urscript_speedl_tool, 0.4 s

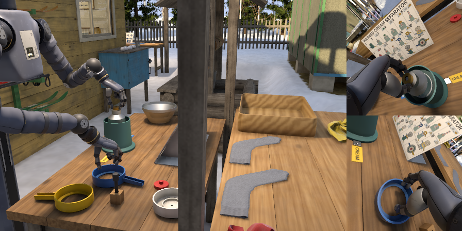R -265 542 1113, 0 100 1, 80 -1 60, 53, tips 15 12 125, 24 81 125, 7 81 125, -10 40 66, -21 39 60. L -283 396 1451, 0 100 0, -99 0 10, 24, tips 15 -27 124, 24 -67 126, 7 -66 124, -10 -40 61, -21 -40 55. Base. Camera 614, 0 29 96, 100 1 0

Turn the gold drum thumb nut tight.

speedl(in_tool([0.000, 0.000, 0.000, 0.00, 0.00, 0.00]), a=5) # right
rq_move(113) # right
set_thumb([0.000, 0.000, 0.000]) # right
set_index([0.000, 0.000, 0.000]) # right
set_middle([0.000, 0.000, 0.000]) # right
set_ring([0.000, 0.000, 0.000]) # right
set_little([0.000, 0.000, 0.000]) # right
speedl(in_tool([-0.001, 0.002, 0.003, -0.01, -0.01, 1.66]), a=5) # left
rq_move(230) # left
set_thumb([0.001, 0.000, 0.003]) # left
set_index([0.000, 0.000, 0.000]) # left
set_middle([0.000, 0.000, 0.000]) # left
set_ring([0.000, -0.003, -0.007]) # left
set_little([-0.001, -0.003, -0.005]) # left
set_base([0.000, 0.000, 0.000])
